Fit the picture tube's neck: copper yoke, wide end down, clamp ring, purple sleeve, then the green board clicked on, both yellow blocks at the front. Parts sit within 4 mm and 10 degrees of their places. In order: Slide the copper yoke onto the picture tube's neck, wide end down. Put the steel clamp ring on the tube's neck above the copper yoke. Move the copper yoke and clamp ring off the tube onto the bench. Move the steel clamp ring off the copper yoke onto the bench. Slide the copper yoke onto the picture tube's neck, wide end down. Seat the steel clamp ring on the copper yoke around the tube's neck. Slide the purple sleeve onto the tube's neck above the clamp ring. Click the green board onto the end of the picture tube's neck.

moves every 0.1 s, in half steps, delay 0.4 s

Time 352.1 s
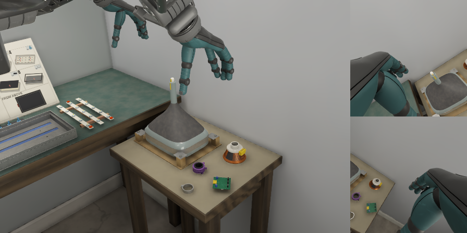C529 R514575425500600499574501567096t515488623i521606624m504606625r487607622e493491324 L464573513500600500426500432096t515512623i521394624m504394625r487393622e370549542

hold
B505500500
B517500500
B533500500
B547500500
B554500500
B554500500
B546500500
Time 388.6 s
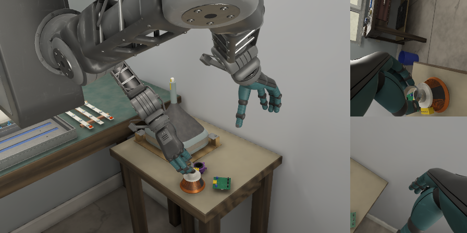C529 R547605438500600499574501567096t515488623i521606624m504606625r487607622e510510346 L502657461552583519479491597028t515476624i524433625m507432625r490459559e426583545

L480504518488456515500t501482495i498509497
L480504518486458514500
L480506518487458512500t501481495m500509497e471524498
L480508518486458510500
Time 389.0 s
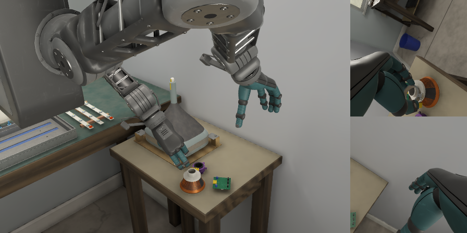C529 R547605438500600499574501567096t515488623i521606624m504606625r487607622e510510346 L497656464534590526450494587028t516476624i524433625m506433625r490458557e419591545

L482512519484456509500m500510496
L482516519484456509500t502480494i499510497
L486518516485458507500
L486520514483458506500
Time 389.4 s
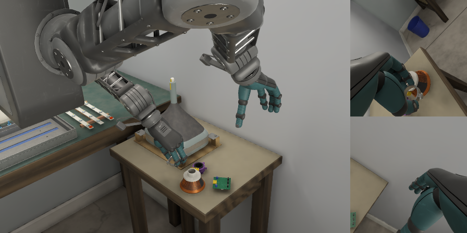C529 R547605438500600499574501567096t515488623i521606624m504606625r487607622e510510346 L493657468518595525429495570028t515475624i524433625m505433625r490457555e413597544

L489526513482458504500
L491530512482458502500
L493534506485462501500e471524481
L496538505487470502500e477520481
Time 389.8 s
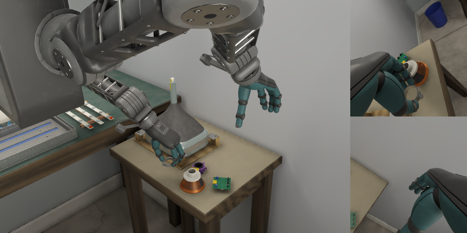C529 R547605438500600499574501567096t515488623i521606624m504606625r487607622e510510346 L489660472504599516409497541027t515475624i524433625m505433625r490457555e405604542

L499536504492482499500e484516486
L499530502e491510488
L500518500500500500500
hold
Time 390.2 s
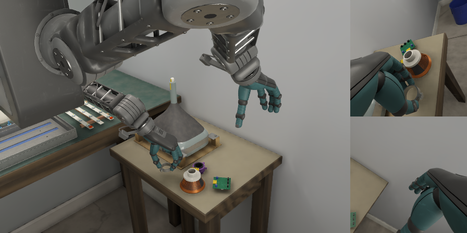C529 R547605438500600499574501567096t515488623i521606624m504606625r487607622e510510346 L486667473500600504401499513027t515475624i524433625m505433625r490457555e397610538

hold
hold
L498504499
L500510500
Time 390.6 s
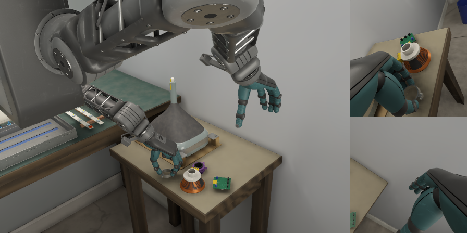C529 R547605438500600499574501567096t515488623i521606624m504606625r487607622e510510346 L486673474500600501400500508027t515475624i524433625m505433625r490457555e394612536

L500512500
L501510498
hold
hold
hold
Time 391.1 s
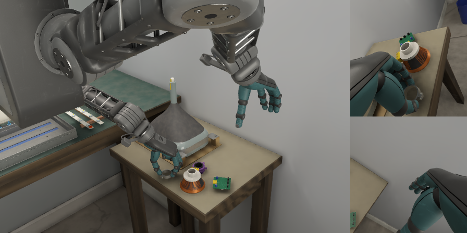C529 R547605438500600499574501567096t515488623i521606624m504606625r487607622e510510346 L486674474500600501400500508027t515475624i524433625m505433625r490457555e394612536

Lt501490498i499505499m500505498
L499498502t500501500i500501500m500501500
L499494502t500502500i500498500m500498500
L500490500t500503500i500496500m500496500
L503480499t500506500i500492500m500491500r500501503
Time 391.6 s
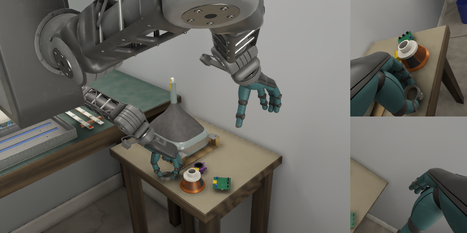C529 R547605438500600499574501567096t515488623i521606624m504606625r487607622e510510346 L486675473500600501400500508027t515475624i524433625m505433625r490457555e394612535

L505464498500502500500t500506500i500492500r500501505
L516448491500518500500t500503500i500495500m501495500r500501506
L530440483500538500500r500501506
L548444473500552500500r500501505
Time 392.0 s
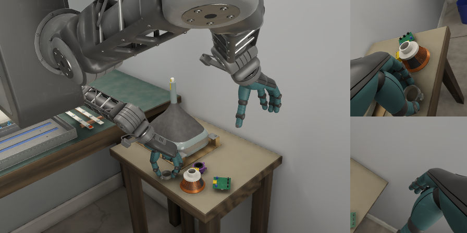C529 R547605438500600499574501567096t515488623i521606624m504606625r487607622e510510346 L486673474500600501400500508034t515479624i524430625m505430625r490457556e394612536

L562460463500558500500e589446513
L568476459498558499500r500500502e596446501
L565488462498554499500r500500501
L546502472498540499500
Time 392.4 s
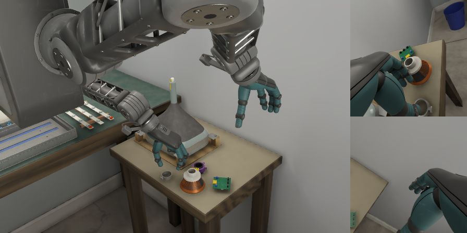C529 R547605438500600499574501567096t515488623i521606624m504606625r487607622e510510346 L491662471500600501404500526045t515483624i524424625m506423625r490459563e399608539

L528512482498524499500
L511512493
L503504499500502500500
L500500500
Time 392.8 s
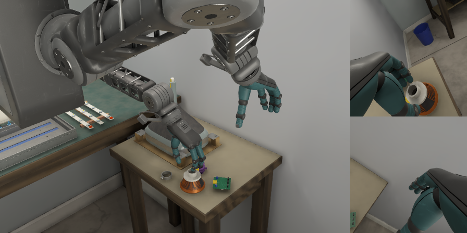C529 R547605438500600499574501567096t515488623i521606624m504606625r487607622e510510346 L505658463501600501422500562044t515483624i524424625m506423625r490460566e418598539

hold
L500502500t500495500i500504500m500505500
L500510500
L500518500i500504500m500505500
L498520499t500496500i500504500m500505500
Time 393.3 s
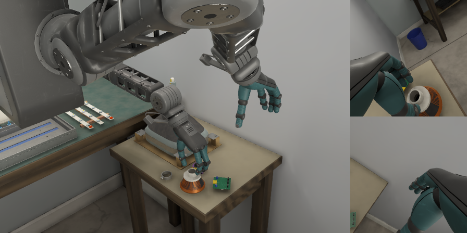C529 R547605438500600499574501567096t515488623i521606624m504606625r487607622e510510346 L507659462501600501426500568044t515483624i524424625m506423625r490460566e423596537

L498518499i500504500m500505500
L500510500t500497500i500504500m500505500
Lt500496500i500504500m500505500
Li500504500m500505500
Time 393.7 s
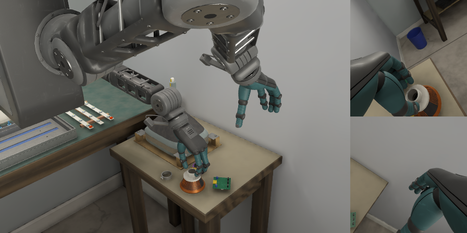C529 R547605438500600499574501567096t515488623i521606624m504606625r487607622e510510346 L507662461501600501426500568035t515478624i524428625m506429625r490460566e423596536

Lt500499500i500504500m500505500
Lt499501500i500504500m500500499
Li500504500m500499499
L499502502i500504500
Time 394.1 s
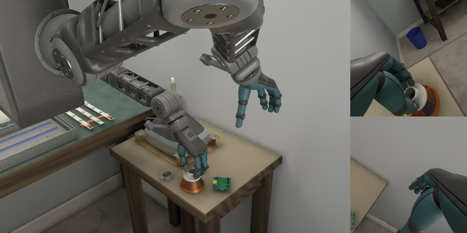C529 R547605438500600499574501567096t515488623i521606624m504606625r487607622e510510346 L507664461501600501426500568026t516475624i524433625m506435625r490460566e423597536

Lt500495499i499501499m500503499
Lt501488498i499504499m500506499r500500498
Lt501489498r500500497
Lt501489497i499506498m500506498
Lt501487497i498507498m499507498r500500497
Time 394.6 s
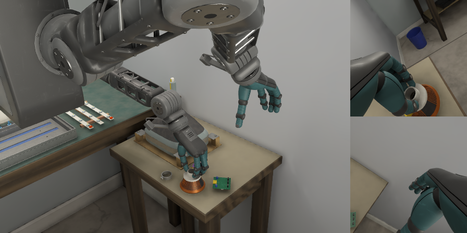C529 R547605438500600499574501567096t515488623i521606624m504606625r487607622e510510346 L507664461501600501426500568025t515476624i525437626m506435625r490460566e423597536

L500500500t501486496m499507497r500500497
L500498500
L500490500r500500497
L499476502
L501456503500492500500t501486496i499508497m500507497r500499497
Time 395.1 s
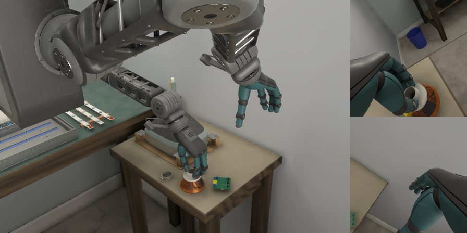C529 R547605438500600499574501567096t515488623i521606624m504606625r487607622e510510346 L507664461501600501426500568021t515473624i524437625m506436625r490460562e423597536

L501438504500478500500t501483496i499509497m500509497
L499426508500462500500t501481495i499510497m500510496
L497424514499448502500t501480494r500499499
L497424520500440500500e490504505
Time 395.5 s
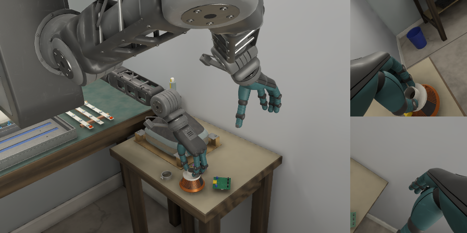C529 R547605438500600499574501567096t515488623i521606624m504606625r487607622e510510346 L507662462501600501426500568021t515473624i523437625m506436625r490459559e422597536

L497426526500438500500r499499499
L496428535500438500500
L494434538500440500500
L493436542500440500500
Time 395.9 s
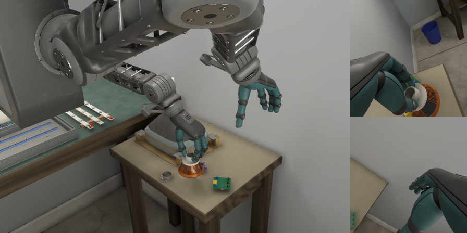C529 R547605438500600499574501567096t515488623i521606624m504606625r487607622e510510346 L506648464500600501412500547020t514473624i524438625m506437625r490458557e420597539

L492438544500438500500
L492438546502438501500e517494489
L492438546501440503500e522492487
L491438548501440503500e525492484
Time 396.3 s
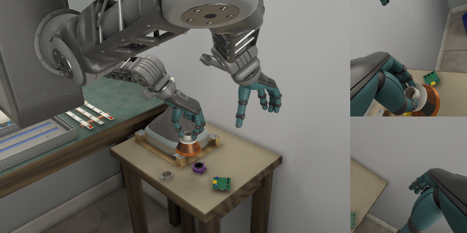C529 R547605438500600499574501567096t515488623i521606624m504606625r487607622e510510346 L505633470501600500400501503020t514472624i524438625m506437625r489457556e419598538

L492440546500438500500e529488485
L492448540502446501500e534470500
L495458530502460501500e540428530
L497468526501468503500e543388552
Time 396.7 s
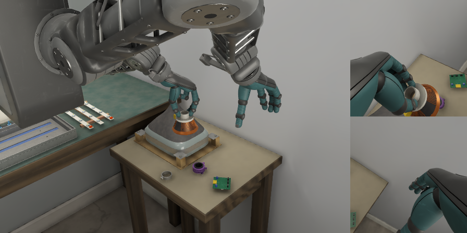C529 R547605438500600499574501567096t515488623i521606624m504606625r487607622e510510346 L503620480501600500409501459020t514472624i524438625m506437625r489457556e422598536

L497470526501468503500e540378549
L495466530499464502500e532374540
L492454540500452500500e530356530
L491446554500442500500e520350522
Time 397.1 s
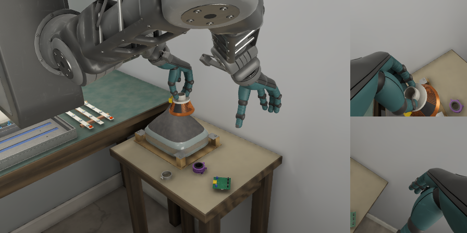C529 R547605438500600499574501567096t515488623i521606624m504606625r487607622e510510346 L501609488501600500431501428020t514472624i524438625m506437625r489457556e428590537

L490450562500438500500e508370514
L489460566500438500500e494398511
L487474570500438500500e488422509
L487486572500440500500t503481494m500511495e486442508
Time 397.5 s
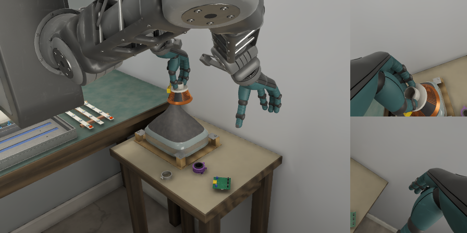C529 R547605438500600499574501567096t515488623i521606624m504606625r487607622e510510346 L500602495501600501454501411020t514472624i524438625m506437625r489457556e435563546

L487498572499442502500e484456509
L487504564500454500500e487464506
L491506548500476500500e485468507
L493506530e487474506
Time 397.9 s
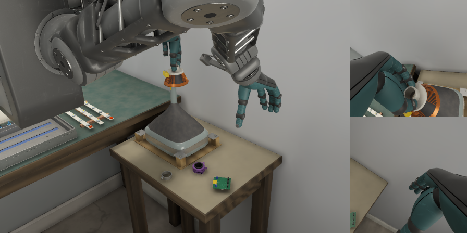C529 R547605438500600499574501567096t515488623i521606624m504606625r487607622e510510346 L497593509501600501498501400020t514472624i524438625m506437625r489457556e435540549

L497502514e496486501
hold
hold
hold
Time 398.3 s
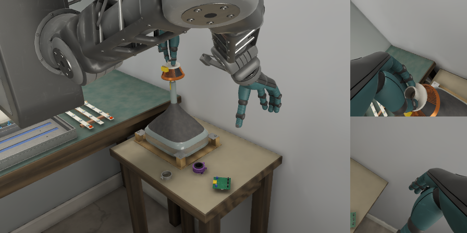C529 R547605438500600499574501567096t515488623i521606624m504606625r487607622e510510346 L495594522501600501530500405020t515472624i524438625m506437625r489457556e431532551

L500508500502494501500e509502493
L501522498503490503500e516498485
L501540498501492503500e514496486
L500552500e512510491
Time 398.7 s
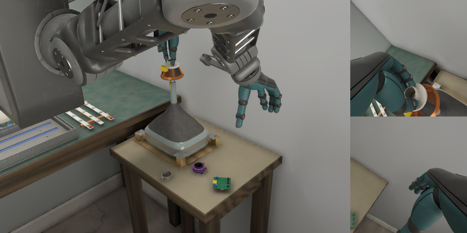C529 R547605438500600499574501567096t515488623i521606624m504606625r487607622e510510346 L494595524501600501530500405020t515472624i524438625m506437625r489457556e430530551

L499556502e510524497
L500556500e510528497
L500562500e510528495
L500568500
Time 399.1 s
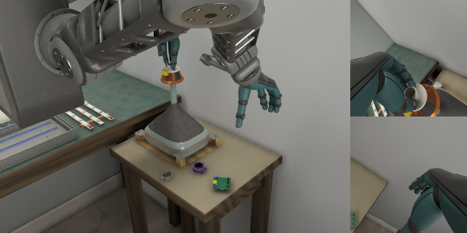C529 R547605438500600499574501567096t515488623i521606624m504606625r487607622e510510346 L495599524499600502534502406020t515472624i524438625m506437625r489457556e433530549

L500570500
L500566500
L500550500
L500532500e503526499
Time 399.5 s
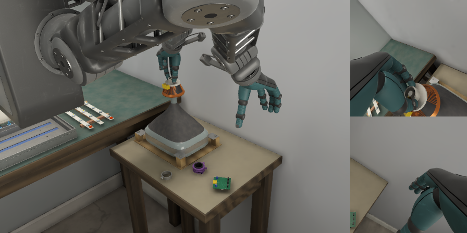C529 R547605438500600499574501567096t515488623i521606624m504606625r487607622e510510346 L495612524499600502535502406020t515473624i524438625m506437625r489457556e435535548

L500514500e499520502
hold
hold
Lt502485496i498507498m500508497
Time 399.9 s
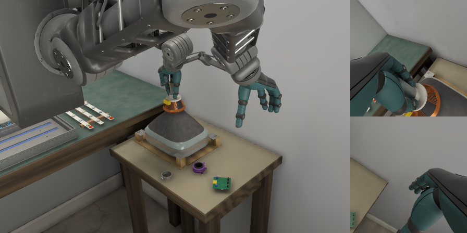C529 R547605438500600499574501567096t515488623i521606624m504606625r487607622e510510346 L495625524499600502535502406020t515472624i524438625m506437625r489457556e437543547

Lt500495499i499502499m500503499
L500496500t500501500i500499500m500499500
L500492500t500503500i500497500m500497500
L496478499t500504500i500495500m500495500
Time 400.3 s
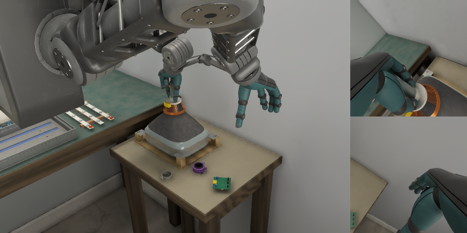C529 R547605438500600499574501567096t515488623i521606624m504606625r487607622e510510346 L495628524499600502535502406020t515473624i524438625m506437625r489457556e437546547

L487466495t500513500i500484500m500485500r500502504
L459468485t500510500i500487500m500487500r501503506
L434480472500504500500t500506500m500492500r501502508
L437502458500524500500e484490515
L457522448500544500500r500500504e501490498
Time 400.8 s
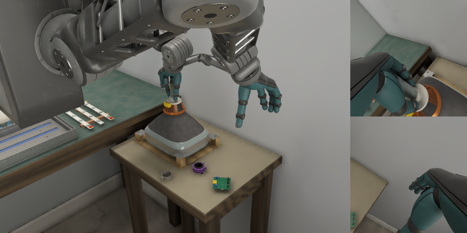C529 R547605438500600499574501567096t515488623i521606624m504606625r487607622e510510346 L494626524499600502535502406027t515476624i524434625m506434625r489457556e436545548

L479534441499558502500e513496488
L490538439497562501500e517504483
L500540441497564501500e516510485
L505542444500564500500e512528490
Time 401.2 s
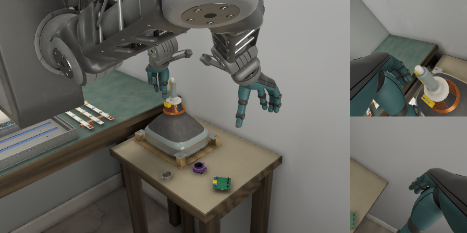C529 R547605438500600499574501567096t515488623i521606624m504606625r487607622e510510346 L483622518500600502528502404049t515485624i524421625m506421625r490460564e432542552

Re500498500 L508542443500564500500e506546496
L511542442498564499500e494562504
L511542442498564499500e487572506
L510542444498562499500e479574510
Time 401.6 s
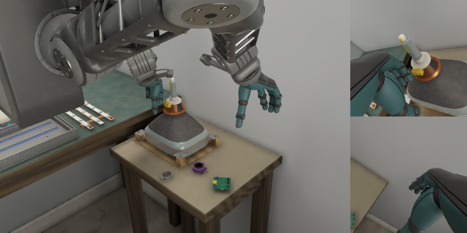C529 R547606438500600499574501567096t515488623i521606624m504606625r487607622e510510346 L481630506500600502484502401049t515485624i524421625m506421625r490460566e435542549

L510542444498562499500e476574506
L509544446498564499500e469574508
L510548450498564499500e463572508
L510552455498564499500e459570506
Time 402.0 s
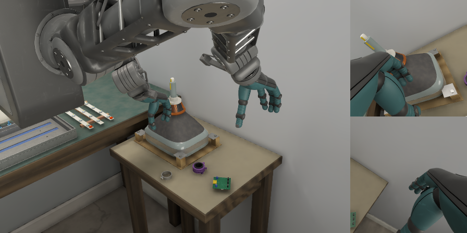C529 R547605438500600499574501567096t515488623i521606624m504606625r487607622e510510346 L483639493500600502440501420049t515485624i524421625m506421625r490460566e435554549

L509558463498564499500e466552505
L507564469498562499500
L506566479500556500500
L503566486500546500500e484528496
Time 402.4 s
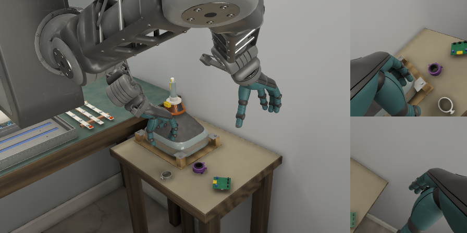C529 R547605438500600499574501567096t515488623i521606624m504606625r487607622e510510346 L485648481500600501410501456049t515485624i524421625m506421625r490460566e429569550

L503558492498526499500e478538496
L499544497
L500522500
L501508503500500500500
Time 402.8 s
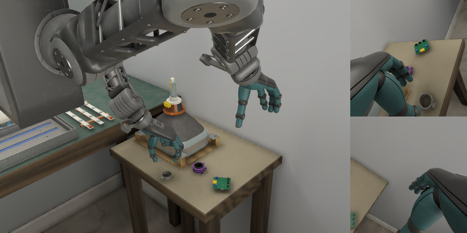C529 R547605438500600499574501567096t515488623i521606624m504606625r487607622e510510346 L487661474500600501400500500049t515485624i524421625m506421625r490460566e426576550

hold
hold
L500506500500502500500t500495500i499505500m500505500
L500514500500504500500
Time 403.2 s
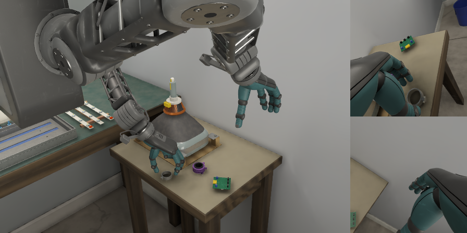C529 R547605438500600499574501567096t515488623i521606624m504606625r487607622e510510346 L487671473501600501401501511049t515485624i524421625m506421625r490460566e423583548

L499518502t500495500i500505500m500505500
L499516502500502500500t500496500i500505500m500505500
Lt500496500i500505500m500505500
L500502500500502500500t500496500i500505500m500505500
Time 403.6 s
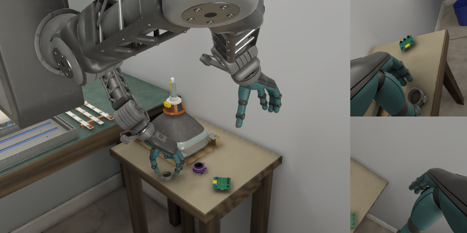C529 R547605438500600499574501567096t515488623i521606624m504606625r487607622e510510346 L487671474501600501401501512047t515484624i524422625m506423625r490460566e423583548

Lt500496500i500505500m500505500
Lt500500499i500505500m500502500
Lt500496499i500502499
Lt501486497i499504498m500504498r500499498
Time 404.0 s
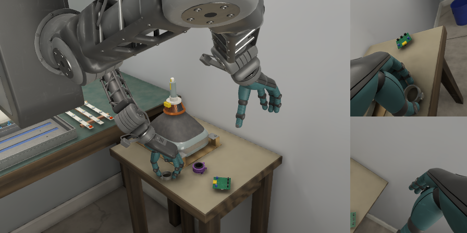C529 R547605438500600499574501567096t515488623i521606624m504606625r487607622e510510346 L487674474501600501401500514034t515478625i524429625m506430625r490460566e422584548

Lt502479495i499507498m500508497r500500497
Lt502484497i499507499m500506498r500500497
L500496500m500507498r500500497
L500484500i499509498r500500497
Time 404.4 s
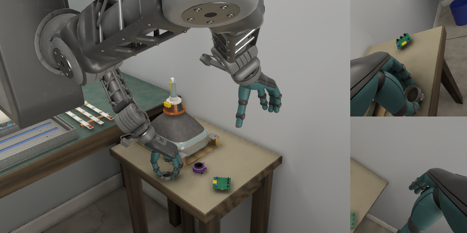C529 R547605438500600499574501567096t515488623i521606624m504606625r487607622e510510346 L487674474501600501401500515031t515478624i524433626m506432625r490460566e422584548

L501468503500498500500t501485496m499508497r500500497
L501444504500486500500r500499497e503474514
L501424509500474500500t502484496r500499497e503472514
L504410518499458502500t502483495i498510497m500508497e500476513
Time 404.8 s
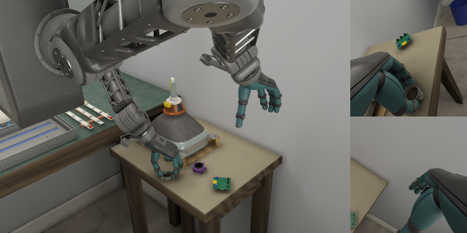C529 R547605438500600499574501567096t515488623i521606624m504606625r487607622e510510346 L487674474501600501401500515028t515475624i524432626m507432625r490460563e422584548

L505402527499448502500t502481495i498511497m500509497r500499498e498482510
L506400536500444500500t502480494e501482509
L509404546502442501500r500499499e504480508
L510406555502442501500r500499499e504478508
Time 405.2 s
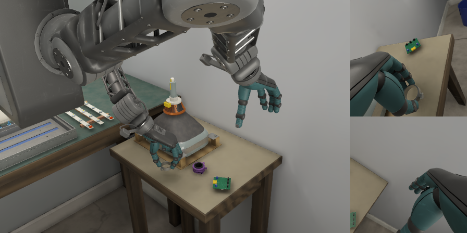C529 R547605438500600499574501567096t515488623i521606624m504606625r487607622e510510346 L487663475501600501400501505028t515475624i524432626m506433625r490459558e423579551

L510408559502442501500e502482507
L510412561502442501500e505482504
L512412560500442500500e510478502
L513412562500442500500e512472502
